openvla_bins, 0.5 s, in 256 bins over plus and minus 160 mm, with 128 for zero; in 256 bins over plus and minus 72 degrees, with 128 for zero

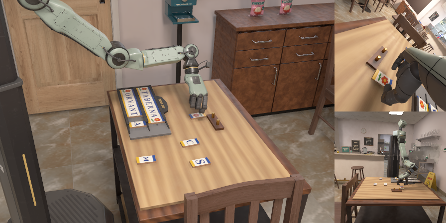R 137 -9 1723, -9 88 47, 31 48 -82, 31, tips 21 22 131, 21 91 133, 8 52 89, -13 48 80. Base. Camera 944, 1 -85 -52

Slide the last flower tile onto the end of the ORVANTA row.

129 140 135 128 128 128 70 128 128 128 128 128 128 128 128 128 128 128 128 128 128 128
